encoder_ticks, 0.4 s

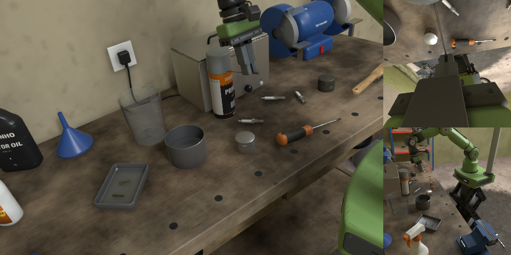R joints 11 47 -4 68 -18 80 17, 457 -76 197, -27 7 -96, -24 -97 0, 4. Torso joints 300. Camera 22 515 551, 62 -53 -57, -72 -68 -15
2172,2581,2002,2827,1847,2964,2242,4,300

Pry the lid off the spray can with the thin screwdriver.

2211,2660,2087,2661,1876,3142,2255,0,300
